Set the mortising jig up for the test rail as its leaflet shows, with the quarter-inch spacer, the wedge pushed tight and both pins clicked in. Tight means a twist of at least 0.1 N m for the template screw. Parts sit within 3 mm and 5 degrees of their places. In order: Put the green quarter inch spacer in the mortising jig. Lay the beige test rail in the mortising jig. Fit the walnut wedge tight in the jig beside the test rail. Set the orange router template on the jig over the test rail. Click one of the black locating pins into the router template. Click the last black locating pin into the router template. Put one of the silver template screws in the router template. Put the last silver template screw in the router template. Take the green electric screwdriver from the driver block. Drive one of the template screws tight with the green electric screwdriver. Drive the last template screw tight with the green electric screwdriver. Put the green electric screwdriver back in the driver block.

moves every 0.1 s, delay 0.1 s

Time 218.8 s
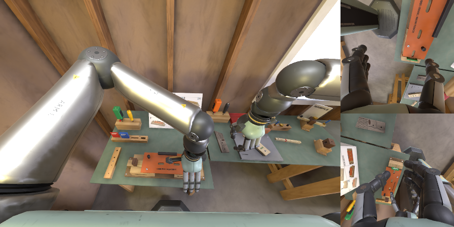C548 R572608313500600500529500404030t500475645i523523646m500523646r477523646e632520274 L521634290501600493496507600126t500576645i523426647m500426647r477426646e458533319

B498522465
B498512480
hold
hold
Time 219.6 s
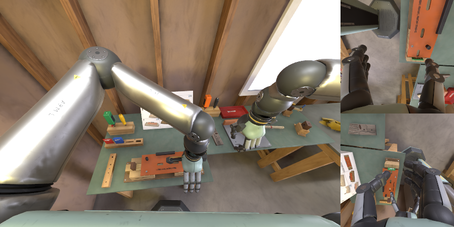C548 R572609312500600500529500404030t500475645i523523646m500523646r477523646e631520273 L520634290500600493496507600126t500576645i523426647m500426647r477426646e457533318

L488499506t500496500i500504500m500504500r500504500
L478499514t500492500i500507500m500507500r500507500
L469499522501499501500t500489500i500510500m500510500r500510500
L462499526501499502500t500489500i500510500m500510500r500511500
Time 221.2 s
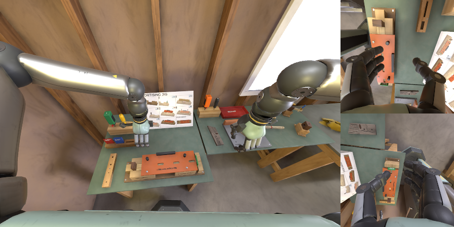C548 R573608312500600500529500404030t500475645i523523646m500523646r477523646e632520273 L462633330494600495492505600065t500545646i523461647m500462647r477462647e406527310

L458498528t500499500i500501500m500501500r500501500e487498492
L458499529501500502500t500495500e489498493
L458499529501500502500e491500495
L458499529501499502500e493501496
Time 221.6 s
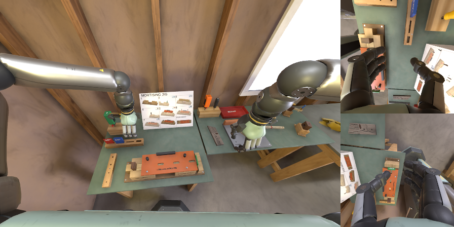C548 R573608312500600500529500404030t500475645i523523646m500523646r477523646e632520273 L444633343492600496492504600058t500540645i523465647m500465647r477465646e399526305

L458498529502499502500t500499500r500499500
L459499528
L459499528501499502500
L459500528501499502500e501512505
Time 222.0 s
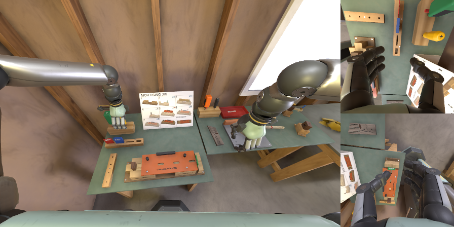C548 R573608312500600500529500404030t500475645i523523646m500523646r477523646e632520272 L426632356490599497490502600058t500539645i523463647m500464647r477464647e396527303

L459499529501500502500e502512505
L459500527501500502500
L460500528502499502500
L461501527502499502500e513516512
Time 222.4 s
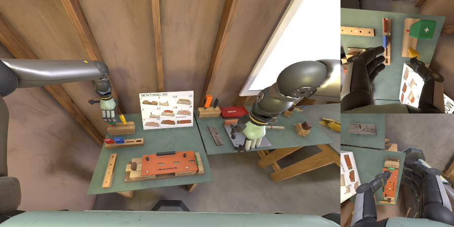C548 R573608312500600500529500404030t500475645i523523646m500523646r477523646e632520272 L408633368488599497490502599058t500539645i523463647m500464647r477463647e397531305

L467501522501500502500e514518512
L475502516501500502500e514516511
L483502511
L490502506
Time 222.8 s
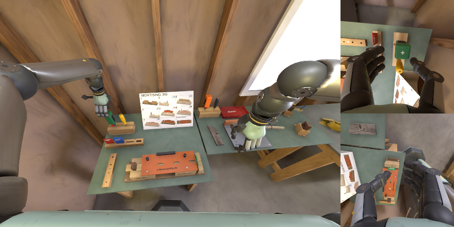C548 R573608312500600500529500404030t500475645i523523646m500523646r477523646e632520272 L393634378485599498489500599058t500539645i523463647m500464647r477463647e402538309

hold
hold
L500499498
hold
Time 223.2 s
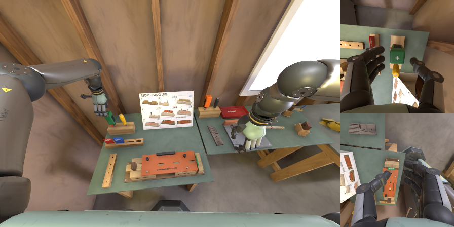C548 R573608312500600500529500404030t500475645i523523646m500523646r477523646e632520272 L390635380485599498489500599058t500539645i523463647m500464647r477463647e403539311

hold
hold
L501500498
L502500498
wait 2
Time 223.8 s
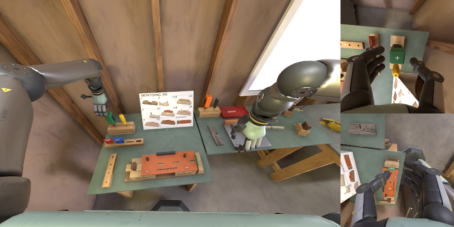C548 R573608312500600500529500404030t500475645i523523646m500523646r477523646e632520272 L390635380485599498488500599058t500539645i523463647m500464647r477463647e403539310

hold
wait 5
L501508498
L501516499
L501521500e508521506
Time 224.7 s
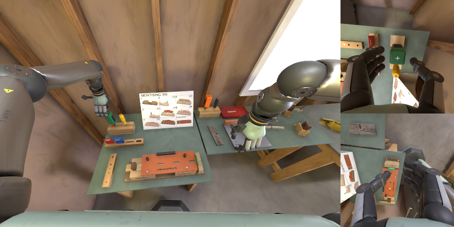C548 R573608312500600500529500404030t500475645i523523646m500523646r477523646e632520272 L391638380485599498489500599058t500539645i523463647m500464647r477463647e403540311

L501523500e508524505
L501527498e507525504
L500529498e508526504
L499526498
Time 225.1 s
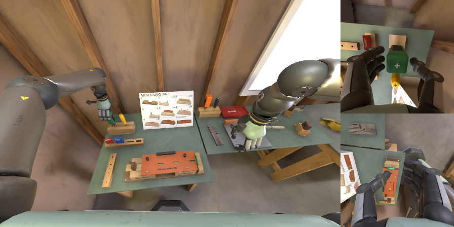C548 R573608312500600500529500404030t500475645i523523646m500523646r477523646e632520272 L391647381485599498489500599058t500539645i523463647m500464647r477463647e405548312

L500520498
L501513498
L500509498
hold
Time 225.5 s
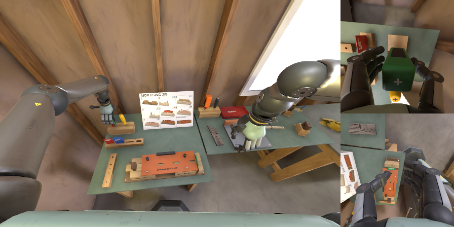C548 R573608312500600500529500404030t500475645i523523646m500523646r477523646e632520272 L391657381485599498488500599058t500539645i523463647m500463647r477463647e407556313

L500500498
hold
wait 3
L500498498
hold
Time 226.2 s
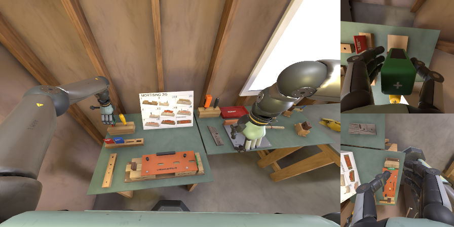C548 R573608312500600500529500404030t500475645i523523646m500523646r477523646e632520272 L391658381485599498489500599058t500539645i523463647m500463647r477463647e407557313

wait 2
Lt500496500i500504500m500504500r500504500
Lt500495500i500505500m500505500r500505500
Lt500495500i500505500m500505500r500505500
Lt500495500i500506500m500505500r500505500
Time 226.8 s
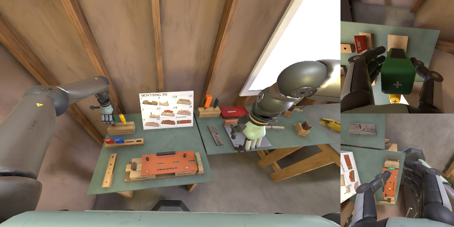C548 R573608312500600500529500404030t500475645i523523646m500523646r477523646e632520272 L391658381485599498489500599052t500536645i523466647m500467647r477466647e407557313

Lt500495500i500506500m500505500r500505500
Lt500495500i500506500m500506500r500505500
Lt500494500i500506500m500506500r500505500
Lt500494500i500506500m500506500r500505500
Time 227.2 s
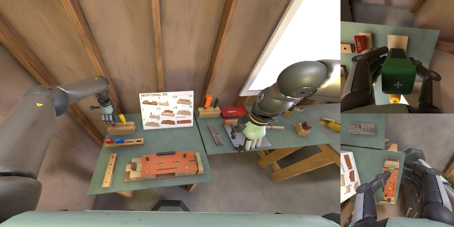C548 R573608312500600500529500404030t500475645i523523646m500523646r477523646e632520272 L391658381485599498489500599041t500531645i523473647m500472647r477472647e407557313

Lt500499500i500506500m500501500r500505500
Li500501500r500505500
Lt500498499i500502499m500502499r500501500
Lt500486496i500506498m500507498r500504499
Lt500475492i500512496m500513497r500510497
Lt500472490i500514496m500514496r500512496
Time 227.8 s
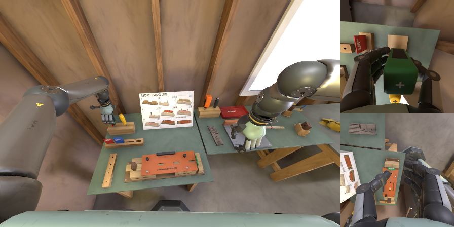C548 R573608312500600500529500404030t500475645i523523646m500523646r477523646e632520272 L391658381485599498489500599038t500529645i523476647m500474647r477476647e407557313

Lt500474491m500515496r500512496
Li500514496r500513496
hold
Lr500512496
hold
L500493498
L500485497
L500478498t500474490i500515495m500516495r500513496
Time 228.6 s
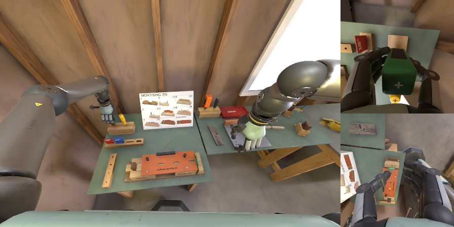C548 R573608312500600500529500404030t500475645i523523646m500523646r477523646e632520272 L391656381485599498489500599036t500528645i523476647m500474647r477476646e407556313

L501474498t500471488i500516495m500518495r500515495
L501473498
L500475497
L501475497500499500500
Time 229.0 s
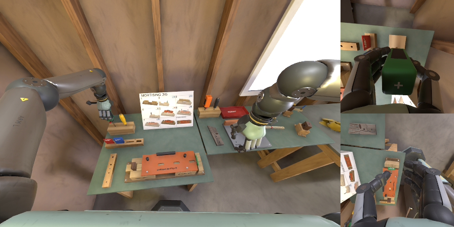C548 R573608312500600500529500404030t500475645i523523646m500523646r477523646e632520272 L391646381485599498489500599036t500528645i523477647m500474647r477476646e404550312

L502475496
L509476489500497500500
L520478476500495500500
L529481467500494500500
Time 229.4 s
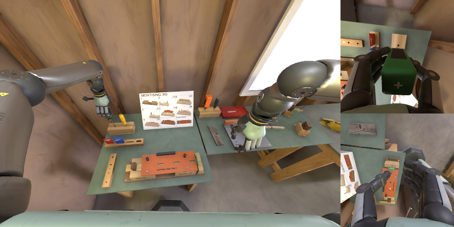C548 R573608312500600500529500404030t500475645i523523646m500523646r477523646e632520272 L394636378485599498485500599036t500528645i523477647m500474647r477476646e401543309

L533484461499494500500e484481486
L536487459499493500500e491478489
L537490459499493499500e494481491
L537493460499493499500e497483493
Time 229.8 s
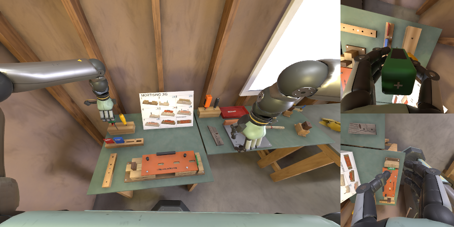C548 R573608312500600500529500404030t500475645i523523646m500523646r477523646e633520272 L409630362484599497476499597036t500528645i523477647m500474647r477476646e392534303

L537495459499493499500e500484495
L536495459499493500500
L537495458499493500500e504491500
L536496459499493499500e507489501
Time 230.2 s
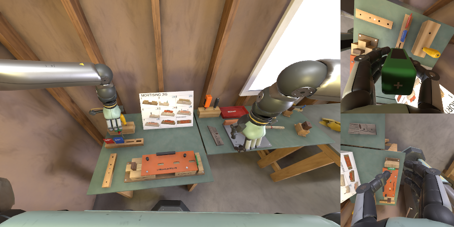C548 R573608312500600500529500404030t500475645i523523646m500523646r477523646e632520272 L425628345485599495466499594036t500528645i523477647m500474647r477476646e390528299

L536497459499493499500e509491503
L537498458499493499500e510497506
L537498459499493500500e512499509
L536499459499493500500e517499511
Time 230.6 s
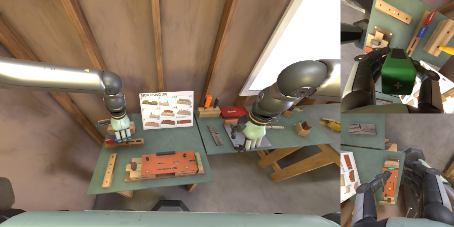C548 R573608312500600500529500404030t500475645i523523646m500523646r477523646e632520273 L441628328486599494456500590036t500528645i523477647m500474647r477476646e393524300

L536500460499493499500e522490510
L536501459499493499500e526489511
L535502459499493500500e528497514
L533503462499493500500e527503515
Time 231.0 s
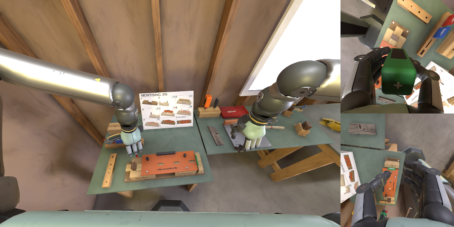C548 R573608312500600500529500404030t500475645i523523646m500523646r477523646e632520273 L457628311487599492447500585036t500528645i523477647m500474647r477476646e402521305

L527504469499494499500e524504512
L519504477500496499500
L511504485500498499500
L505503492
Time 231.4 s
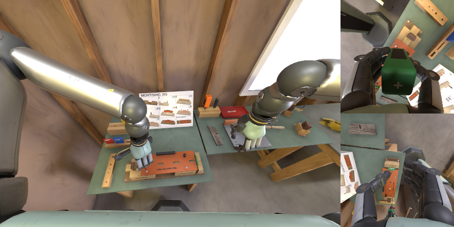C548 R573608312500600500529500404030t500475645i523523646m500523646r477523646e632520273 L467630299487599491441500581036t500528645i523477647m500474647r477476646e412522311

hold
hold
L499499499500499500500
hold
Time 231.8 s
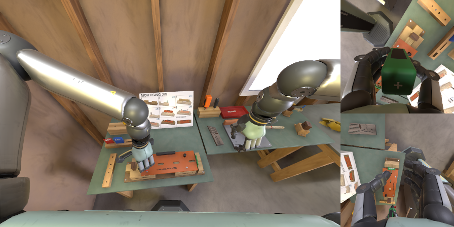C548 R573608312500600500529500404030t500475645i523523646m500523646r477523646e632520273 L468631298488599491441500581036t500528645i523477647m500474647r477476646e414523312

hold
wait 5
L499500500
L498501500
L497502501
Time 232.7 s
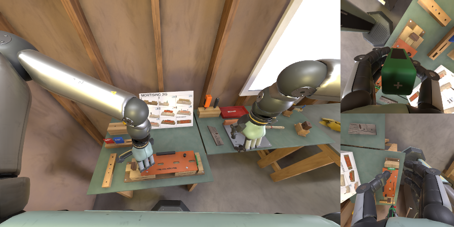C548 R573608312500600500529500404030t500475645i523523646m500523646r477523646e632520273 L468632299488599490440500580036t500528645i523477647m500474647r477476646e414524312

L496502501
L497501500
hold
hold
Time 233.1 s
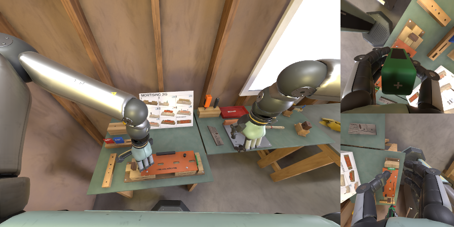C548 R573608312500600500529500404030t500475645i523523646m500523646r477523646e632520273 L467633299488599490440500580036t500528645i523477647m500474647r477476646e413525312

hold
hold
hold
L499499499t500472489
hold
L499499499
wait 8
L500500498
hold
L499501499
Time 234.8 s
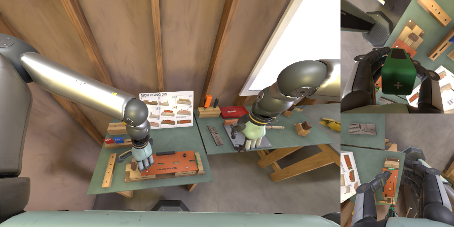C548 R573608312500600500529500404030t500475645i523523646m500523646r477523646e632520273 L467634299488599490440500580036t500528645i523477647m500474647r477476646e413525312

L499501499
L499501499
L499502499
L499502499
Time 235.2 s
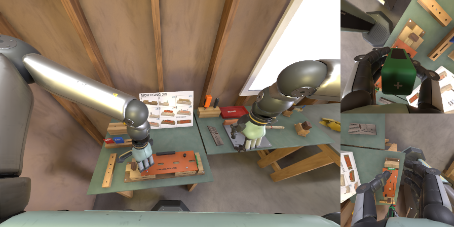C548 R573608312500600500529500404030t500475645i523523646m500523646r477523646e632520273 L467634299488599490440500580036t500528645i523477647m500474647r477476646e414526312

L499504499
L499505499
hold
L498505498
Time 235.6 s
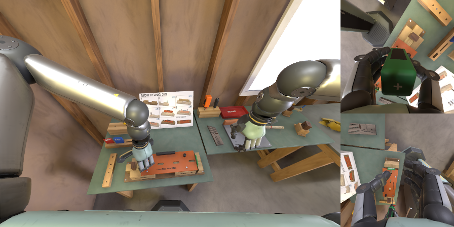C548 R573608312500600500529500404030t500475645i523523646m500523646r477523646e632520273 L467635300488599491440500580036t500527645i523477647m500474647r477476646e413526313

hold
L498505498
hold
hold
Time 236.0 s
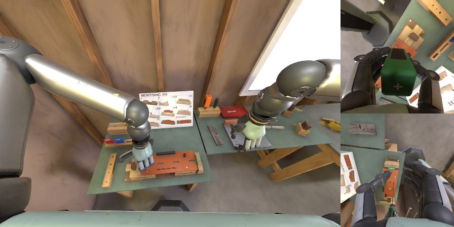C548 R573608312500600500529500404030t500475645i523523646m500523646r477523646e632520273 L467635300488599490440500580036t500527645i523477647m500474647r477476646e414526313

hold
L498505498
hold
hold
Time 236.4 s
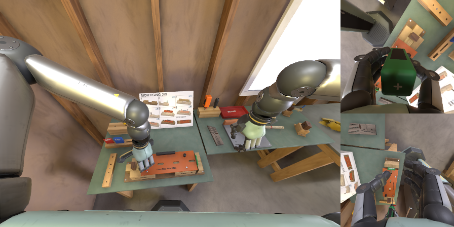C548 R573608312500600500529500404030t500475645i523523646m500523646r477523646e632520273 L467635300488599491440500580036t500527645i523477647m500474647r477476646e414526313

hold
hold
hold
hold
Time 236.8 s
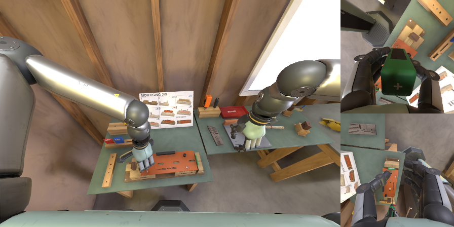C548 R573608312500600500529500404030t500475645i523523646m500523646r477523646e632520273 L467635300488599490440500580036t500527645i523477647m500474647r477476646e414526313

L498504498
hold
hold
hold
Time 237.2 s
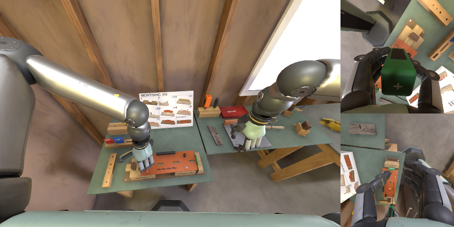C548 R573608312500600500529500404030t500475645i523523646m500523646r477523646e632520273 L467635300488599491440500580036t500527645i523477647m500474647r477476646e414527313

L498504498
hold
hold
hold
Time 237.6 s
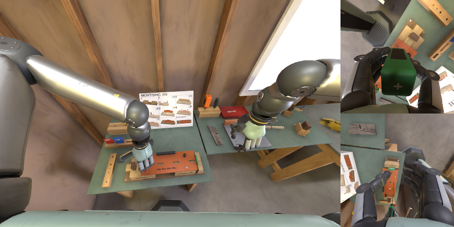C548 R573608312500600500529500404030t500475645i523523646m500523646r477523646e632520273 L467636300488599491440500580036t500527645i523477647m500474647r477476646e414527313

hold
hold
hold
hold
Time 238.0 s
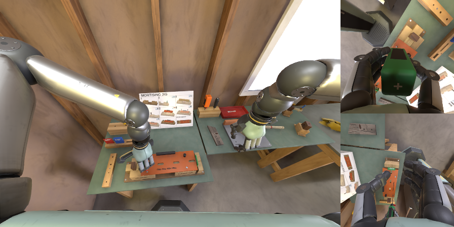C548 R573608312500600500529500404030t500475645i523523646m500523646r477523646e632520273 L467636300488599490440500580036t500527645i523477647m500474647r477476646e414527313

L498504498
hold
hold
hold
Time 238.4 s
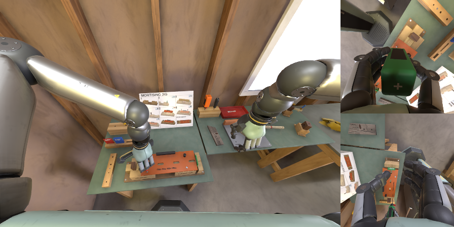C548 R573608312500600500529500404030t500475645i523523646m500523646r477523646e632520273 L467636300488599491440500580036t500527645i523477647m500474647r477476646e414527313

hold
hold
hold
hold
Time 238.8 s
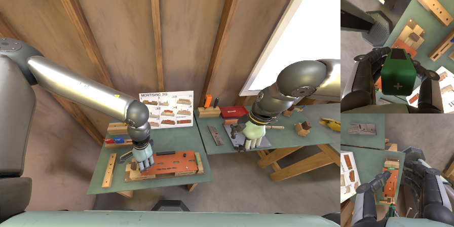C548 R573608312500600500529500404030t500475645i523523646m500523646r477523646e632520273 L467636300488599490440500580036t500527645i523477647m500474647r477476646e414527313

hold
Lt500473490m500518494r500516494
L498503498
hold
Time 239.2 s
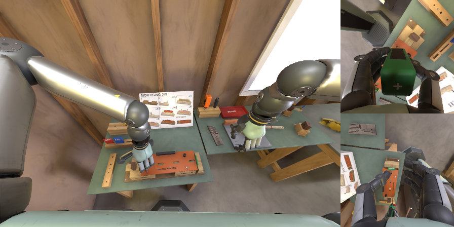C548 R573608312500600500529500404030t500475645i523523646m500523646r477523646e632520273 L467636300488599490439500580036t500527645i523476647m500474647r477477646e414527313

L498503499
hold
hold
L498499499
L498496498
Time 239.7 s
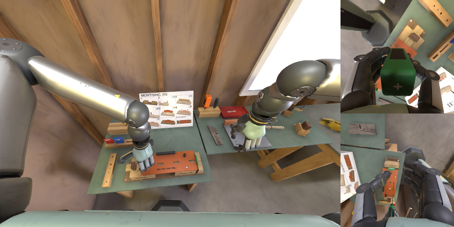C548 R573608313500600500529500404030t500475645i523523646m500523646r477523646e632520273 L467636300488599490438500579036t500527645i523476647m500474646r477477646e414527313

L498492498
L498489498
L499485498t500471488m500517495r500514496
L502481498
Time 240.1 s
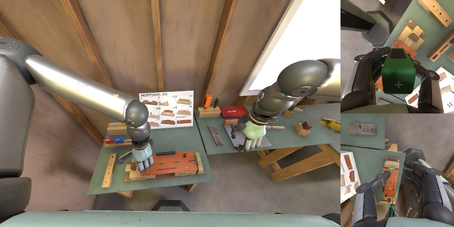C548 R573608312500600500529500404030t500475645i523523646m500523646r477523646e632520272 L467635299488599490439500579036t500528645i523477647m500474647r477477646e414526312

L509476499
L518481499
L532487502500501500500e530492506
L544492505e544493508
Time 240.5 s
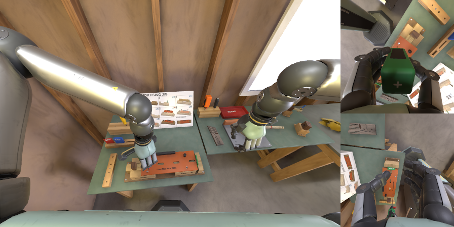C548 R573608312500600500529500404030t500475645i523523646m500523646r477523646e632520273 L473627300488599491440500580036t500528645i523477647m500474647r477476646e416522312

L551496504
L552499503
L551501502501500500500
L550502502
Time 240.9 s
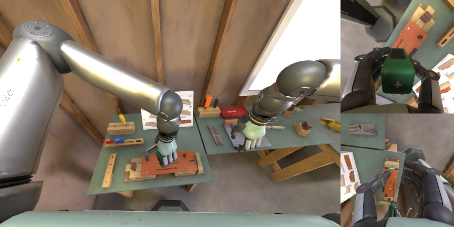C548 R573608312500600500529500404030t500475645i523523646m500523646r477523646e631520272 L495626302487599491440500580036t500528645i523477647m500474647r477476646e436521315

L549503502
L547504503501501499500e545506496
L540505502e539505494
L531505501e531506494
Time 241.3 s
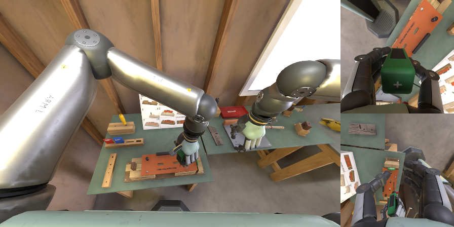C548 R573609312500600500529500404030t500475645i523523646m500523646r477523646e631520273 L516629304487599492441499581036t500528645i523477647m500474647r477476646e457524315

L519505501e520507496
L509505500e511505498
L503503499
L500499499
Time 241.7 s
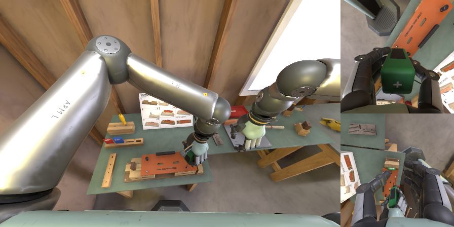C548 R572608312500600500529500404030t500475645i523523646m500523646r477523646e631519273 L524631305487599492441499581036t500528645i523477647m500474647r477476646e467526314

hold
hold
hold
hold
